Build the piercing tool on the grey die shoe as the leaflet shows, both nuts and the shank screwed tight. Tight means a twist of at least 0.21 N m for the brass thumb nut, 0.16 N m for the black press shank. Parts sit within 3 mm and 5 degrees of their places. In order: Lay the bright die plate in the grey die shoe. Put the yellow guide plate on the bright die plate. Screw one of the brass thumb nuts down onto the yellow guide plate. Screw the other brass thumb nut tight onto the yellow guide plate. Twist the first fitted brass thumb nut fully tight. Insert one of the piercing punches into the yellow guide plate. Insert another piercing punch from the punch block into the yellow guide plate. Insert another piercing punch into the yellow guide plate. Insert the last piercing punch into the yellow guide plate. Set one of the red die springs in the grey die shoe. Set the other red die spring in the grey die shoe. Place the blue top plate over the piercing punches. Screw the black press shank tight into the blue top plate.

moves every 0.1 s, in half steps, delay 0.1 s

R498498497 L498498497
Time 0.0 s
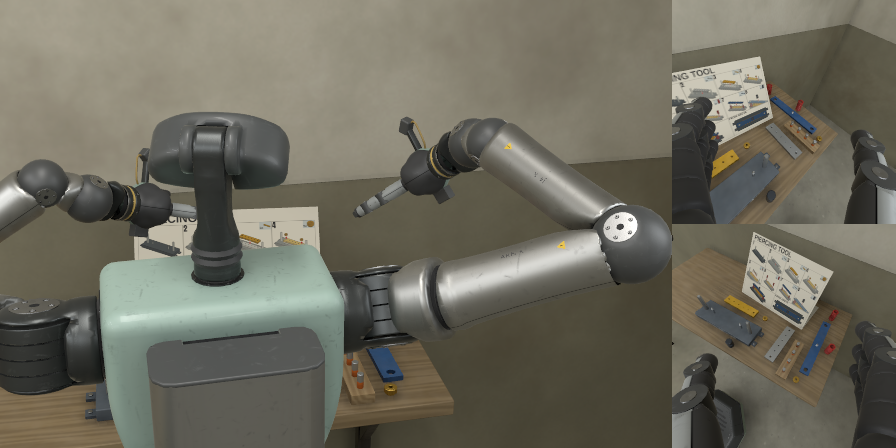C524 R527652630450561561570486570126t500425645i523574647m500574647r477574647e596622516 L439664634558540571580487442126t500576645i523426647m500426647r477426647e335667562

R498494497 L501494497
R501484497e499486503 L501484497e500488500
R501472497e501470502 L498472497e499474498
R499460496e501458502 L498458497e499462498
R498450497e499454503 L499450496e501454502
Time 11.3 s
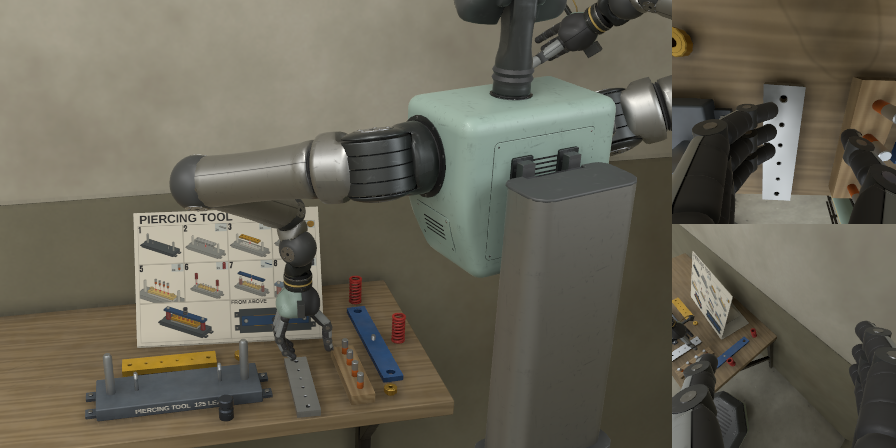C524 R608617735437561547550486585126t500425645i523574647m500574647r477574647e703588641 L486759675500600500599500517063t500566645i523485647m500485647r477485647e444647629

L501476497t500480501i500479500m500479500r500479500
L499454496t500476500i500474500m500474500r500474500
L499434496t500482500i500473500m500473500r500473500
L500420493t500495498i500480499m500480499r500480499
L504408485t500503499i500487499m500487499r500487499e485448488
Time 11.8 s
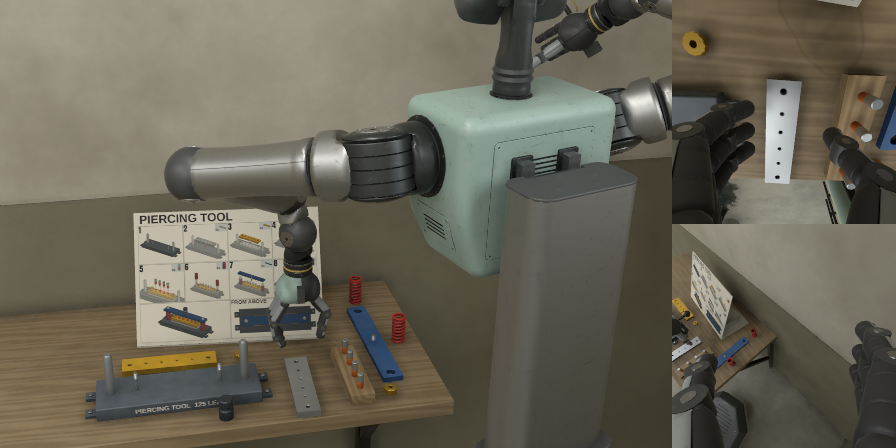C524 R608617735437561547550486585126t500425645i523574647m500574647r477574647e703588641 L486749675500600500599500517068t500547646i523461647m500461647r477461647e442643627

L507412474e483446482
L511450452e487476473
L514498438e489504469
L510548447
L505582468
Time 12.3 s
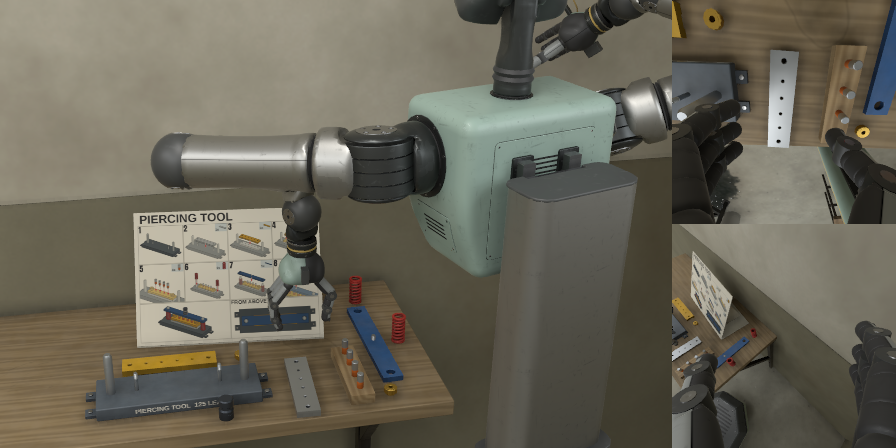C524 R608617735437561547550486585126t500425645i523574647m500574647r477574647e703588641 L488736665500600500599500517081t500550645i523451646m500451646r477451646e438634621

L502590484
L501580494500498500500
L502562496
L501544494
L499524496
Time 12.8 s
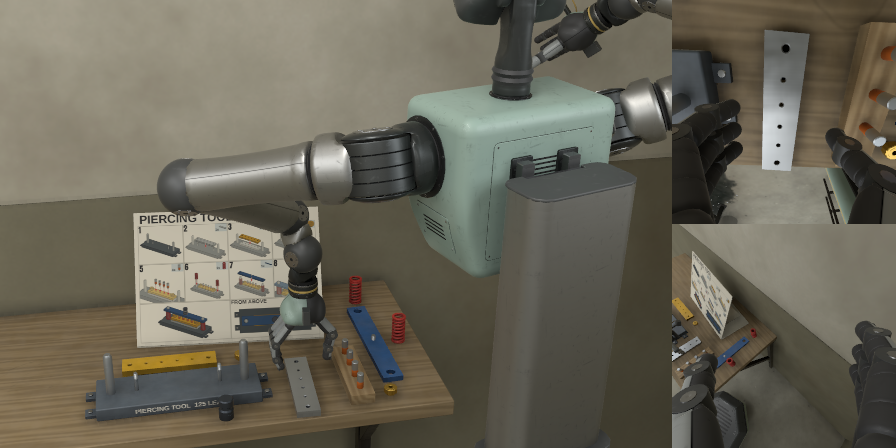C524 R607617735437561547550486585126t500425645i523574647m500574647r477574647e703588642 L489757662500600500598500518081t500550645i523451646m500451646r477451646e440646620

hold
hold
L502498499
L502502499t500496500i500503500m500503500r500503500
L500514493t500493500i500506500m500506500r500506500
L497528485500502500500t500494500
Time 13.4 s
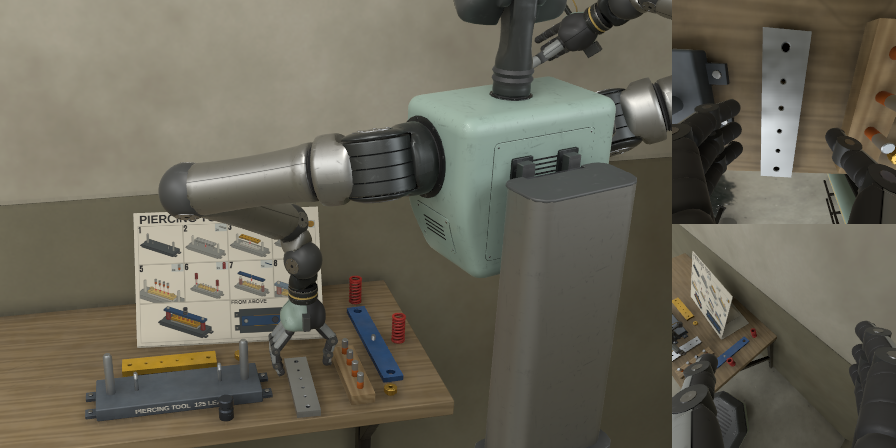C524 R608617735437561547550486585126t500425645i523574647m500574647r477574647e703588641 L489759662500600500598500518081t500550645i523451646m500451646r477451646e441648620

L496538486i500506500m500506500r500506500
L497542492i500506500m500506500r500506500
L499536496500500500500i500505500m500505500r500505500
L501524497t500497500i500505500m500505500r500505500
L499512498t500495500i500505500m500505500r500505500
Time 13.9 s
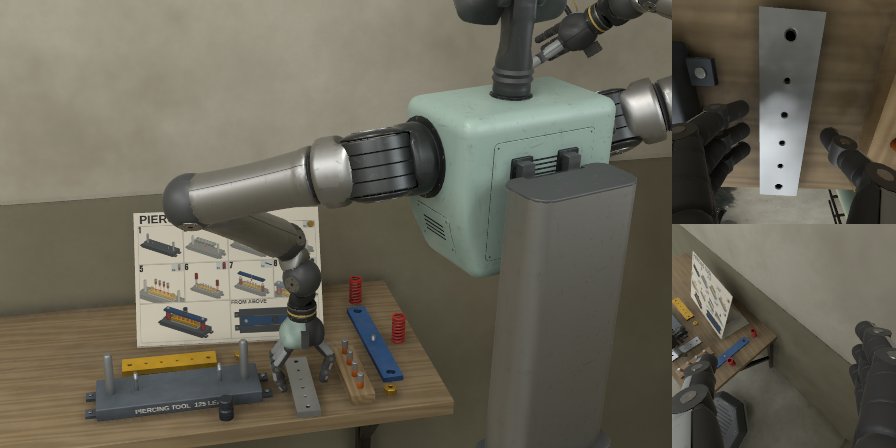C524 R608617735437561547550486585126t500425645i523574647m500574647r477574647e703588641 L488769659500600499599500517067t500544645i523460646m500460646r477460646e442653620

Li500505500m500505500r500505500
Lt500495500i500505500m500505500r500505500
Lt500495500i500505500m500505500r500505500
Lt500495500i500505500m500505500r500505500
Lt500495500i500504500m500504500r500504500
